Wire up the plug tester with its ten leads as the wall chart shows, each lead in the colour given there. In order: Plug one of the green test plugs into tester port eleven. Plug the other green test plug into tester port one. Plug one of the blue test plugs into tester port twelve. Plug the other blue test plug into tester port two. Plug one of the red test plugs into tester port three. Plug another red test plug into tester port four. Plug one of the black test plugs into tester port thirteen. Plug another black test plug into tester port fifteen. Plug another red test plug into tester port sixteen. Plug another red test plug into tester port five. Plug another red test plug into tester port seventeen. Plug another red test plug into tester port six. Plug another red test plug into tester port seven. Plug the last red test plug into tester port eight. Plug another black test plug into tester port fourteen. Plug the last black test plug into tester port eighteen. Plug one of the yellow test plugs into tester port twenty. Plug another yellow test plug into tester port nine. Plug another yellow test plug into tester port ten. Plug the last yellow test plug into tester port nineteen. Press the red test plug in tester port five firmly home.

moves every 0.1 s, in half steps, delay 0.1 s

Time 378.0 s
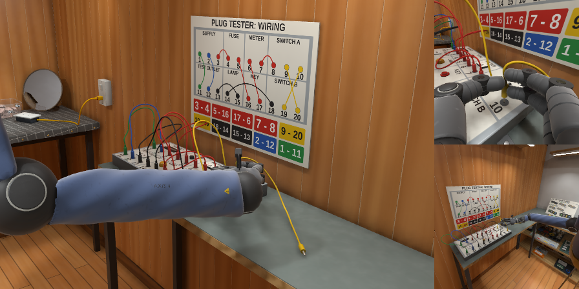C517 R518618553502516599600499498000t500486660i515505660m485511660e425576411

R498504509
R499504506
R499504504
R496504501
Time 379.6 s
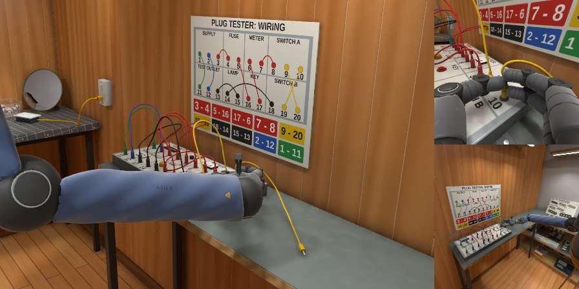C517 R518622554502516599600499498000t500486659i515504659m485511660e426575414

R496514501
R496516501
R496518501
R496512501
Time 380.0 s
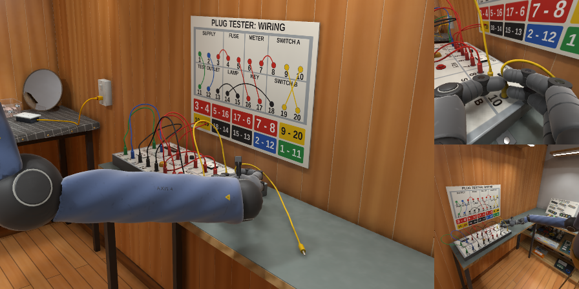C517 R518624554502516599600499498000t500486659i515504659m485511660e427575414

R496510501500500500500
R496504501
R496498501
hold
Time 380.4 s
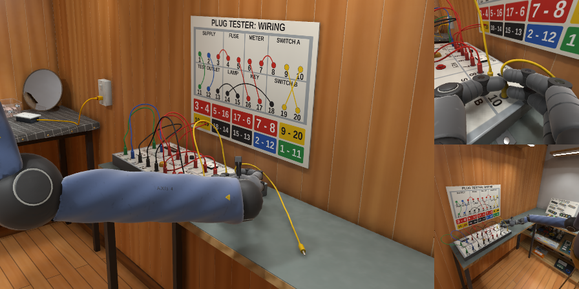C517 R518624554502516599600499498000t500486659i515503659m485511660e426575414

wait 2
Rt500511493i500495496m500492496
R496498501t500505496i500502499m500497498
Rt500498498i500511500m500504500
Rt500495500i500513501m500506501
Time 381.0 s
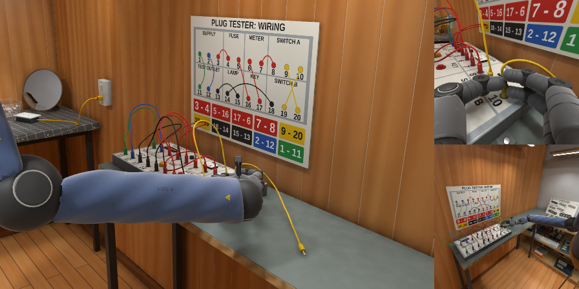C517 R518624554502516599600499498001t500486659i515507659m485512659e426575414

Rt500495500i500512501m500506501
Ri500506501
Rt500499500i500501500m500501500
hold
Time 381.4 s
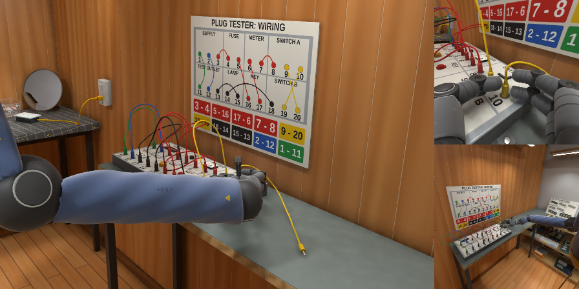C517 R518624554502516599600499498014t500481659i515518660m485517660e426575414

R498496498
R497494496
R497492495
R498488488
R496484482
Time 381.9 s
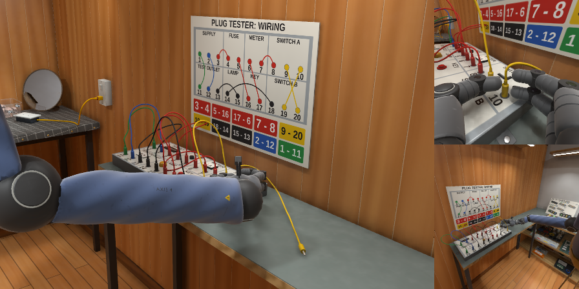C517 R518623553502516599600499498014t500481659i515517660m485517660e426575413

R497478474
R489470464
R478458451
R478450439494498499500
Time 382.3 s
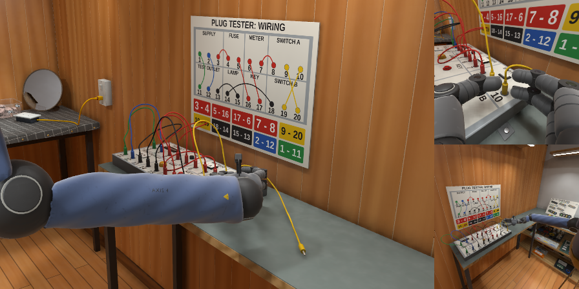C517 R517618546502516599600499498014t500481659i515517660m485517660e422576404

R493446426480498500500e508476417
R515446423465498501500
R529454431455498499500
R537462440451496498500
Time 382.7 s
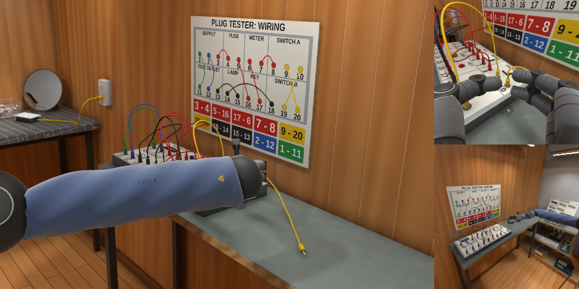C517 R519608529502537593600498499014t500481659i515517660m485517660e426569388

R540466445449498498500
R540472447447498499500
R538476447445498499500
R538482447447498499500
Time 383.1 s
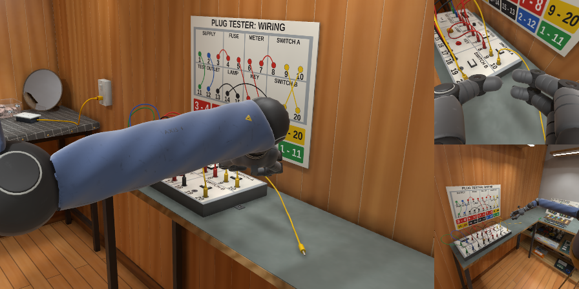C517 R526604518502565576600497500013t500481659i515517660m485517660e443554384

R539488449447498499500
R539494449445498499500
R539500451445500499500
R536506454449500498500e575424556
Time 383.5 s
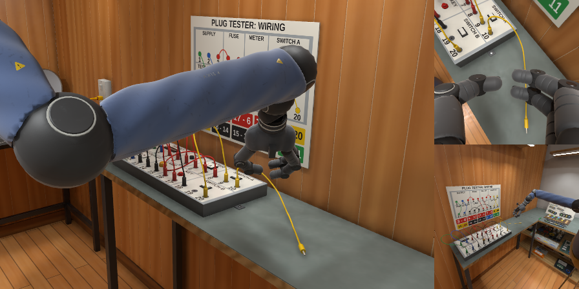C517 R536603504503590544600496502013t500481659i515517660m485517660e459539390

R531508461454498497500e574412544
R527510464459498498500e573402536
R527514462461500498500e569400541
R529518460461502498500e564402552
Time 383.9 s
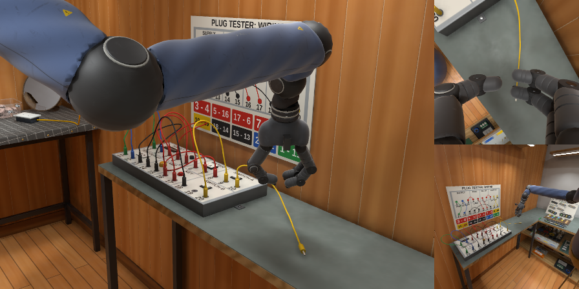C517 R542606497504598519600495504013t500481659i515517660m485517660e473521397

R531520459461500498500e556410566
R532530457463500497500e541436571
R532538455467500497500e526464570
R520542467479500498500e515482552
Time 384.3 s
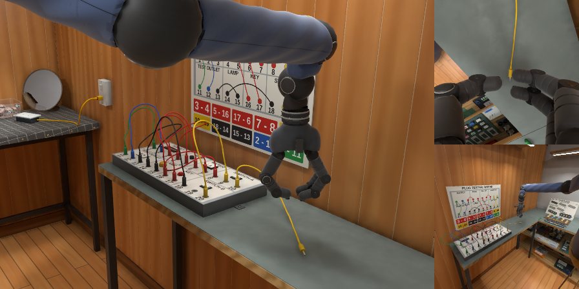C517 R550612486506600493600495505013t500481659i515517660m485517660e481507409

R506538489e506492531
R498524498e504496520
hold
hold
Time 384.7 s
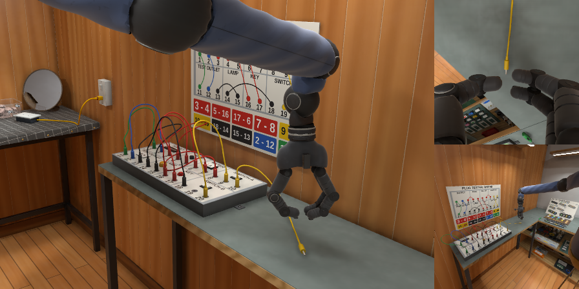C517 R552619483506599486600495505013t500481659i515517660m485517660e483505412

hold
hold
hold
R498512502e501502516
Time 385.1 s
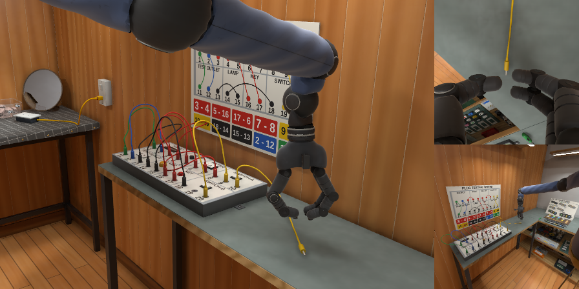C517 R552619483506599487600494505013t500481659i515517660m485517660e482505412

R499528506e503498526
R500546510e501508536
R501558514500500498500
R500562512
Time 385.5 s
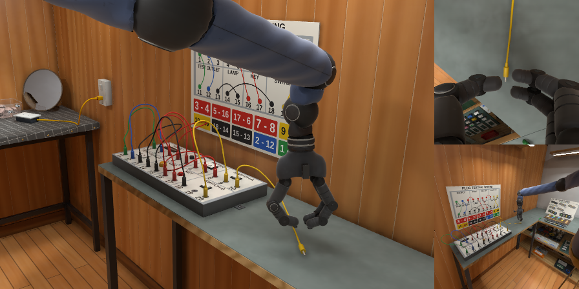C517 R553629485506599486600494505013t500481659i515517660m485517660e482506418

R500556508
R498544502
R496528503
R496512501
